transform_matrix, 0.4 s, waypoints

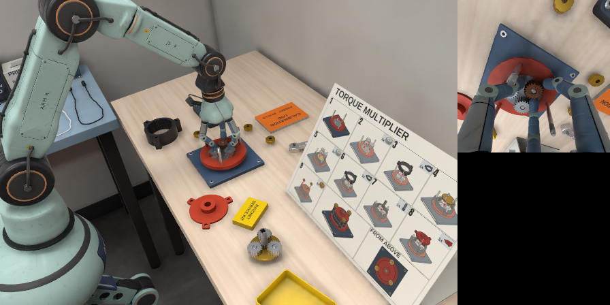R 459 27 51, 1 0 -100, 100 0 1, 35, tips 0 -26 147, 23 13 147, -22 13 147. Base. Camera 125 -910 791, 27 74 -62, 89 -44 -14
matrix: -0.002 1.000 0.007 0.459 1.000 0.002 -0.004 0.027 -0.004 0.007 -1.000 0.051; gripper: 0.035; thumb: 0.000 -0.026 0.147; index: 0.023 0.013 0.147; middle: -0.022 0.013 0.147
base: 0.000 0.000 0.000

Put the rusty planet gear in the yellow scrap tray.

matrix: -0.003 1.000 0.007 0.460 1.000 0.003 -0.004 0.027 -0.004 0.007 -1.000 0.051; gripper: 0.014; thumb: 0.000 -0.022 0.146; index: 0.016 0.009 0.147; middle: -0.018 0.011 0.146
